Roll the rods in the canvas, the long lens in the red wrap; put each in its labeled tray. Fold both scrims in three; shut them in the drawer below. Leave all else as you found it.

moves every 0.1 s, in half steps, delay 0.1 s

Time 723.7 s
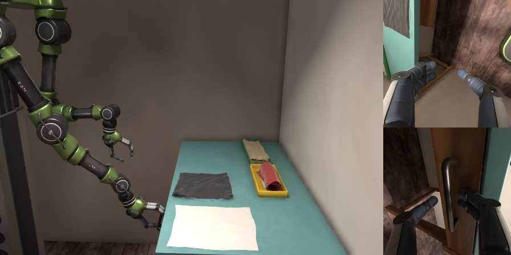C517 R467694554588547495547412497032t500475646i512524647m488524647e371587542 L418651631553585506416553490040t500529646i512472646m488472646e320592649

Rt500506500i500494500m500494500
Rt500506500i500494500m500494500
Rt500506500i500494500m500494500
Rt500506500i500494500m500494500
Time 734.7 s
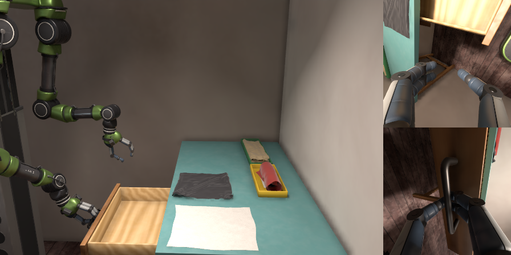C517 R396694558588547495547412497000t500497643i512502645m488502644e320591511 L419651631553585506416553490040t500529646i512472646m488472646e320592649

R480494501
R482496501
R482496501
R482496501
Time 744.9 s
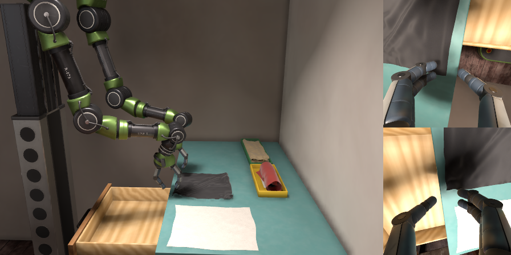C517 R483658568517598498598483495040t500471646i512528646m488528647e408579549 L489659620517599499402517505040t500529646i512472646m488472646e417578646

B545513500
B539511500
B531508501
B522506501
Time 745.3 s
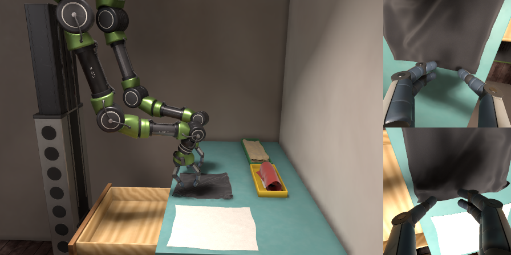C517 R500658572517598498598483495040t500471646i512528646m488528647e425579553 L506659624517599499402517505040t500529646i512472646m488472646e433578650

B512503500
hold
hold
hold
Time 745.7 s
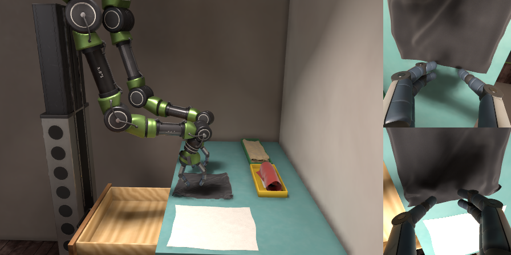C517 R502658572517598499598482495040t500471646i512528646m488528647e427579553 L508659624517599499402517505040t500529646i512472646m488472646e436579650

hold
hold
R502508498500500504500 L502510498500500504500
R496518496501500510500 L498516494501500510500
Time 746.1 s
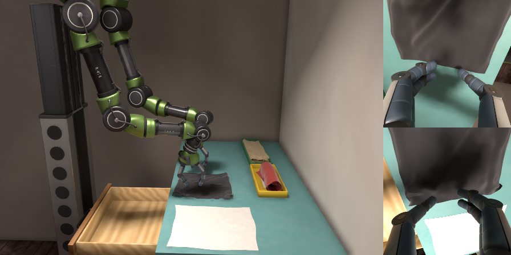C517 R503658572517599499598483495040t500471646i512528646m488528647e428579553 L508659624517599499402517505040t500529646i512472646m488472646e437578650

R492530492501500518500 L493528490501500518500
R491540490501500524500 L493536486501502526500
R493542490503500522500 L495538488501502524500
R495540490503502516500 L495536490501500516500
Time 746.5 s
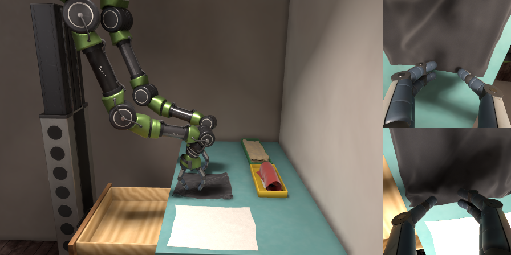C517 R501664571506600499600494495040t500471646i512528646m488528647e437577554 L508665622505600500400505506040t500529646i512472646m488472646e447574647

R496530494 L496526496500500508500
R496518498500500504500 L494516498500500504500
L496506500
hold
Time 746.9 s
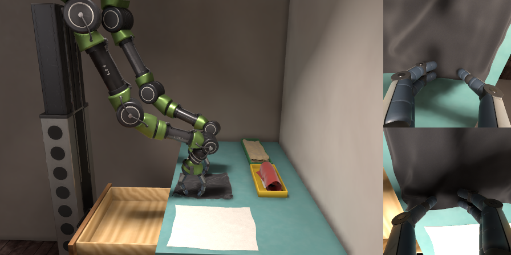C517 R501669570501600500600499494040t500471646i512528646m488528647e441575555 L507669622501600500400501506040t500529646i512472646m488472646e452572645

L498500500
hold
hold
R498500500
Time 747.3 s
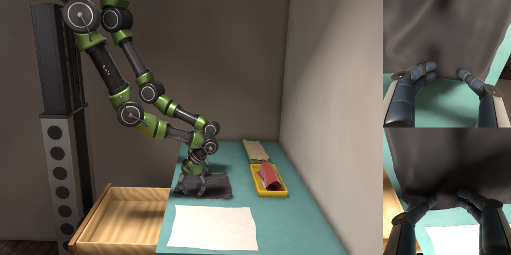C517 R501669570501600500600499494040t500471646i512528646m488528647e441575555 L507669622500600500400500506040t500529646i512472646m488472646e452572645

R498502500 L498502500
R498504500 L498504500
R498506500 L498506500
L498506500
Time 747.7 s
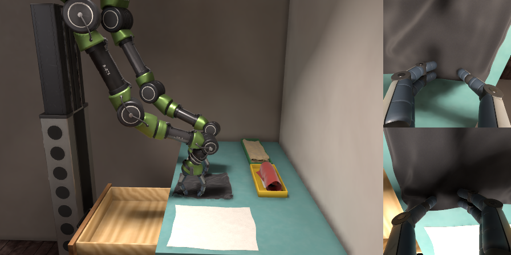C517 R501669570501600500600499494040t500471645i512528646m488528647e441575555 L507669622500600500400500506040t500529645i512472646m488472646e453572645

hold
hold
hold
R498504500500500500500t500499500
Lm500500501
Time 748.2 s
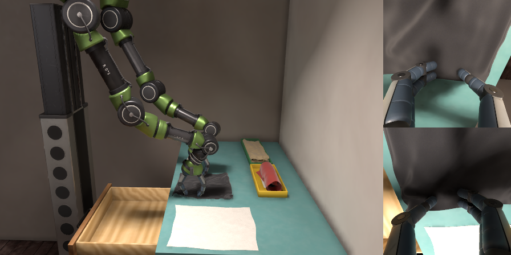C517 R501669570501600500600499494039t500471645i512528646m488528647e442575555 L507669622500600500400500506040t500529645i512472646m488472646e453571644

Rt500499501 L498504500500500500500i500499501
R498504500500500500500t500499501
Lm500499501
hold
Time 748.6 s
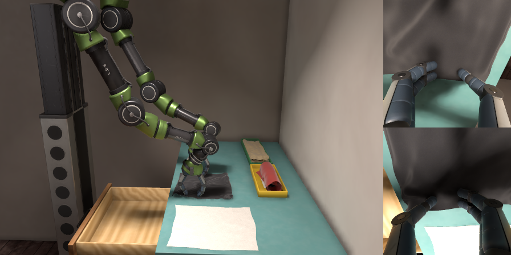C517 R501669570500600500600500494040t500471645i512528646m488528646e442574555 L507669622500600500400500506040t500530645i512473647m488473647e454571644

Rt500498501 Lt500499500
hold
Rm500501500 Lm500498500
Li500498500
Rt500504500i500496500m500496500 Lt500495500i500504500m500504500
R498504500t500505500i500495500 Li500505500
R500504500t500505500m500495500 Lt500495500
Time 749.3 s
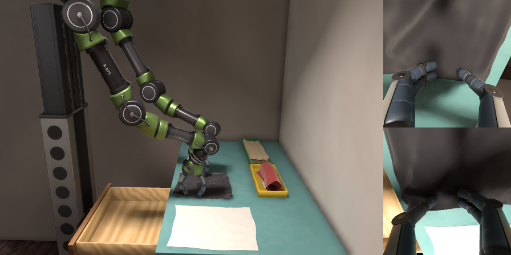C517 R501669570500600500600500494038t500472646i512526646m488527646e443574555 L507669621500600500400500506037t500528645i512474647m488474646e453571644

Rt500505500i500495500m500495500 L498504502t500495500i500505500m500505500
R502504498t500505500i500495500m500495500 L500504502i500505500m500505500
Rt500505500m500495500 Lt500496500i500505500
R502504500t500505500i500495500m500495500 Lt500496500i500505500m500504500
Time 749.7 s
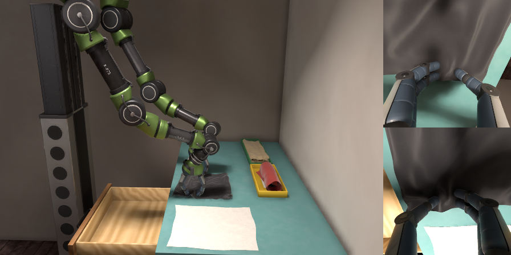C517 R501669570500600500600500494026t500477645i512520646m488521646e443574555 L508669621500600500400500506026t500522645i512480646m488479646e454571644

Rt500505500i500495500m500495500 L498504502t500496500i500505500m500504500
R502504500t500504500m500495500 L500504502t500496500i500504500m500504500
Rt500504500i500495500m500495500 Lt500496500i500504500m500504500
R502506500t500504500i500495500m500496500 L500504500t500496500i500504500m500504500
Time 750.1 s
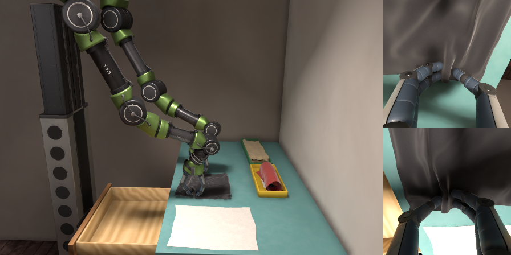C517 R502669570500600500600500494016t500483645i512515646m488515646e444574555 L508669621500600500400500506017t500518645i512485646m488484646e455571644

Rt500504500m500496500 L500504500i500504501m500504501
R500504500t500504500i500496500m500496500 Lt500497501i500504501m500504501
Rt500503501i500496501m500496501 Lt500497500i500504500m500504500
Rt500503501i500496501m500496501 L496506502t500496500i500505500m500505500
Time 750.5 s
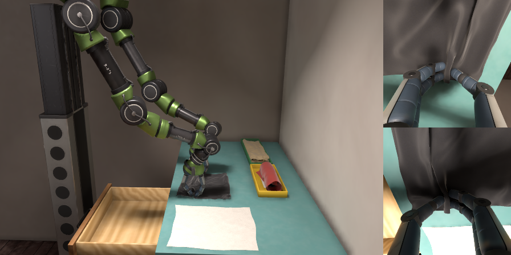C517 R502669570501600500600499494006t500487645i512510646m488510646e444574555 L509669621500600500400500506008t500514645i512489647m488488647e455570644

Rt500503500i500495500m500496500 Lt500496500i500505500m500505500
Rt500505500i500494500m500495500 L496504502t500496500i500505500m500504500
Ri500495500m500495500 Lt500496500i500505500m500504500
Rt500499500i500495500m500495500 Lt500496500i500505500m500504500
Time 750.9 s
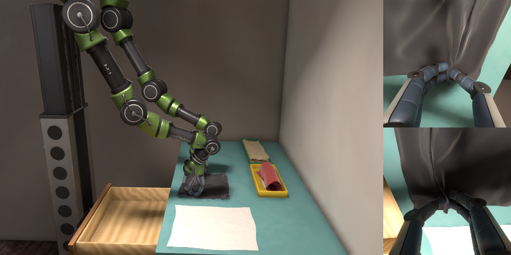C517 R503669570501600500600499494000t500491645i512505647m488506647e444574555 L509669621500600500400500506000t500510645i512495646m488493646e455570644

Rt500501500i500498500m500497500 Lt500496500i500505500m500505500
Rt500510495i500492496m500493496 Lt500501500m500505500
Rt500519491i500486493m500487493 Lt500498499i500502499m500502499
Rt500524487i500482490m500483490 Lt500489495i500509496m500508496
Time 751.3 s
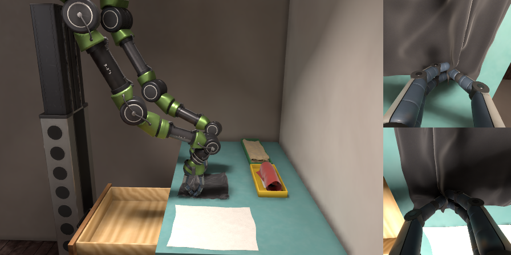C517 R503669570501600500600499494000t500491645i512503647m488503646e444574555 L509669621500600500400500506000t500511646i512497647m488495647e455570644

Lt500480490i500515492m500514492
Lt500475486i500519489m500519490
Lt500477487
hold
Li500518491m500517491
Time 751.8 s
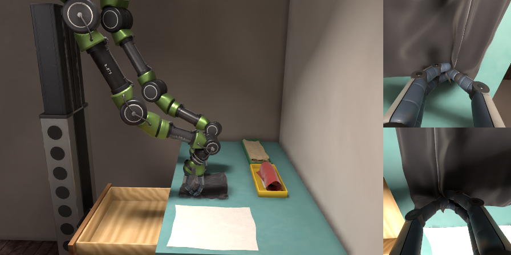C517 R503669570501600500600499494000t500492645i512503646m488503646e444574555 L509669621500600500400500506000t500508645i512498646m488496646e455570644

hold
R498500498 L496502502500500498500
R502494498500500496500 L500494500500500494500
R506480498499500488500 L506482500499500488500
R514462499499502478500 L512462499499498478500
R520446499496502470500 L518446499498498470500
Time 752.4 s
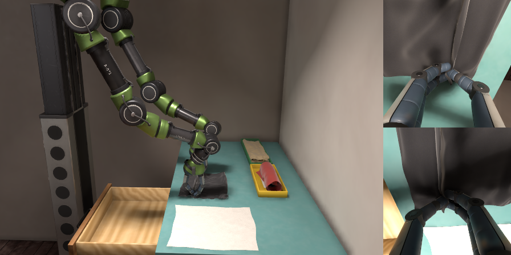C517 R504668570504600500600496494000t500492645i512503646m488503646e440576555 L510668621504600500400504506000t500508645i512498646m488496646e450573646

R526438499496502468500 L522436499498500468500
R532436498498500470500 L526434499498500468500
R538438498498500472500 L530436498498500472500
R540440498499500474500 L532438498498500472500
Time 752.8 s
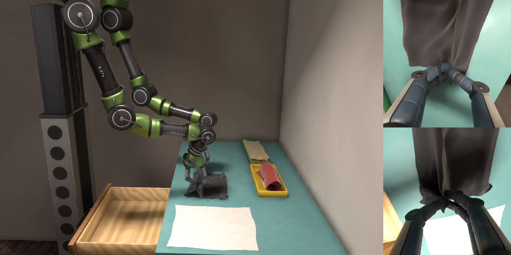C517 R509657569522598499597478494000t500492645i512503646m488503646e431578553 L514658621522598499403522506000t500508645i512498646m488497646e440577649

R538440498499500474500 L530438498498500472500
R530438498499500474500 L524436499498500472500
R520436499498500472500 L514436499498500472500
R510434499498500472500 L506434500499500474500
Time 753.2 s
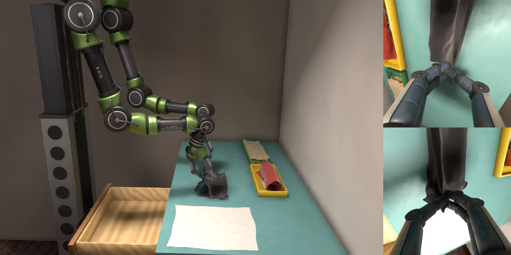C517 R516647569536593498593464494000t500492645i512503646m488503646e426580552 L520647621537593498407537505000t500508645i512498646m488497646e434579651

R502434500499500474500 L500434500499500474500
R498432500499500476500 L496434500499500476500
R494434500499500476500 L494432500499500476500
R494432500499500476500 L492432500499500478500
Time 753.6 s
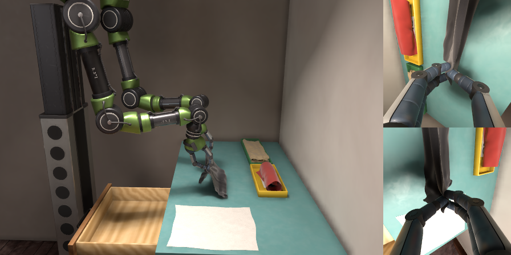C517 R517636569550587497587450494000t500492645i512503646m488503646e419581551 L521636621550586497414550505000t500508645i512498646m488497646e426581653

R492432500497500476500 L490432501499500476500
R488430501497500476500 L486432501499500476500
R484428501499500476500 L480432501499500476500
R482432501499500478500 L478434501499500478500
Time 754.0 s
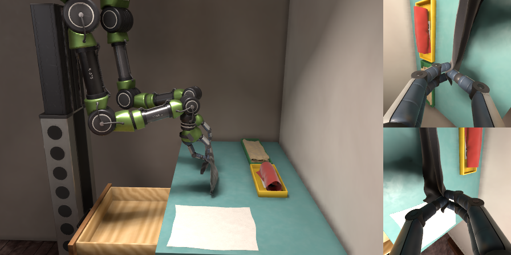C517 R516624569561579496579439495000t500492645i512503646m488503646e412582550 L519624621561579496421561505000t500508645i512498646m488497646e419582656

R484446501499500482500 L480446501499500482500
R488462501499500488500 L486462501499500488500
R492480500 L492480500
hold
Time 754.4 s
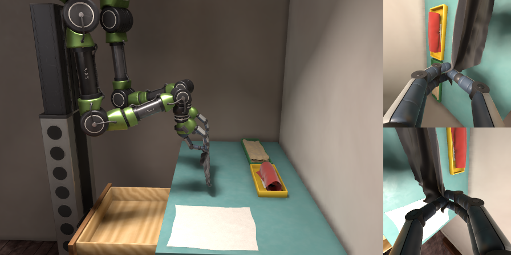C517 R514616569568573496573432495000t500492645i512503646m488503646e407582549 L517616621569573496428569504000t500508645i512498646m488497646e414582657

R498498500500500498500
hold
hold
hold
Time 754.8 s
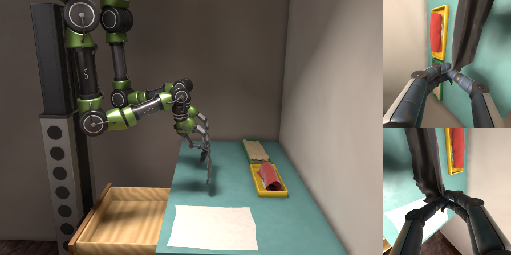C517 R514615569569572496572431495000t500492645i512503646m488503646e407582549 L517615621569572496428569504000t500508645i512498646m488497646e414582657

R498498500
hold
hold
hold
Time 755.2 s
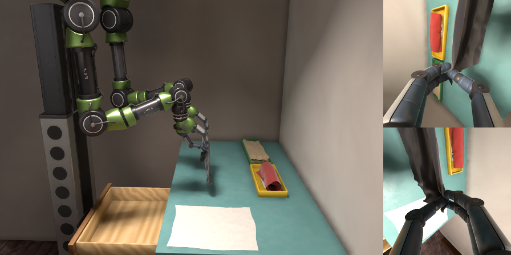C517 R514615569569572496572431495000t500492645i512503646m488503646e407582549 L516615621569572496428569504000t500508645i512498646m488497646e414582657

hold
hold
hold
hold
